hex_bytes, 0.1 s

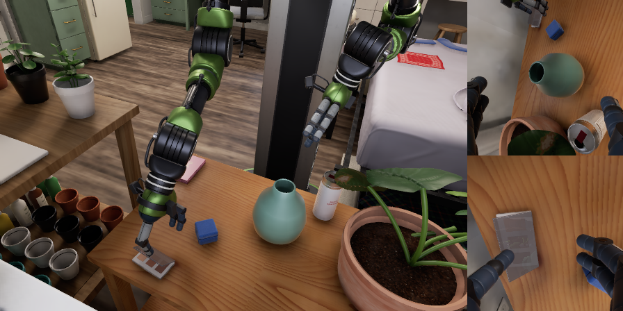R -142 590 453, 0 100 0, 52 0 85, 72, tips 0 -45 146, 12 44 147, -12 44 147. L 199 398 602, -49 71 -51, 21 66 72, 126, tips 0 75 145, 12 -74 147, -12 -74 147. Camera 1265, 2 61 80, 100 -4 0

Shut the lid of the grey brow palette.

7FE7F881D8008008006C7800800800800800800800800800800800800800800800000800800800800800800800800800
